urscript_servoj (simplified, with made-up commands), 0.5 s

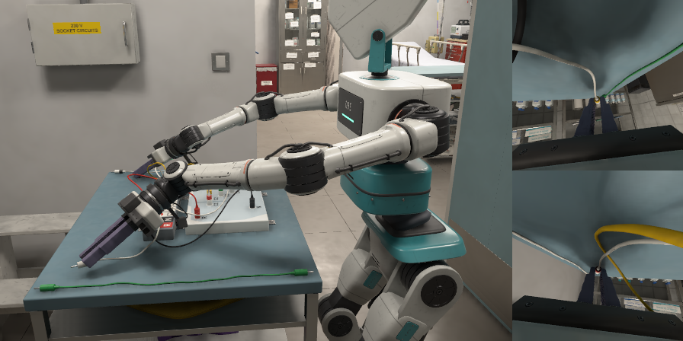R joints 78 33 -91 66 -153 61 84, 758 -351 19, 73 -40 -56, 48 88 0, 13. L joints 83 21 -97 58 -151 61 85, 787 265 40, 77 36 -53, -42 91 1, 13. Torso joints 332. Base. Camera 530 1158 523, -11 -94 -32, -99 12 -2
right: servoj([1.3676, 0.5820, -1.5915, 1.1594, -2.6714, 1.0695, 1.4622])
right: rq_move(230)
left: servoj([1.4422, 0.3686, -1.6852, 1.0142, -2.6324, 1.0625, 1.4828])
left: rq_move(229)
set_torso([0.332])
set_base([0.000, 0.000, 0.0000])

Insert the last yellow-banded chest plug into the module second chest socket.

right: servoj([1.3670, 0.5809, -1.5914, 1.1552, -2.6690, 1.0664, 1.4602])
right: rq_move(255)
left: servoj([1.6765, 0.4703, -1.7587, 1.2461, -2.4039, 1.1190, 0.7699])
left: rq_move(255)
set_base([0.000, 0.000, -0.0002])
